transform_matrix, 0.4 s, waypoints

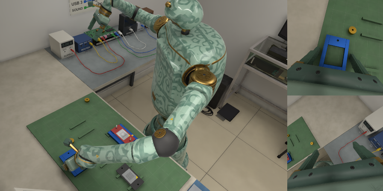R 448 -345 298, 49 9 -87, 18 -98 -1, 110. L 586 281 24, 28 -48 -83, -86 -52 0, 96. Base. Camera 537 840 935, -27 -69 -68, -96 24 13
right matrix: 0.853 0.180 0.490 0.448 0.153 -0.984 0.094 -0.345 0.499 -0.006 -0.866 0.298; gripper: 0.110
left matrix: 0.430 -0.857 0.285 0.586 -0.711 -0.516 -0.478 0.281 0.556 0.003 -0.831 0.024; gripper: 0.096
base: 0.000 0.000 0.000

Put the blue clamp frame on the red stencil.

right matrix: 0.853 0.180 0.490 0.448 0.153 -0.984 0.095 -0.345 0.499 -0.006 -0.866 0.298
left matrix: 0.429 -0.857 0.287 0.585 -0.711 -0.516 -0.477 0.281 0.557 0.000 -0.831 0.022; gripper: 0.056
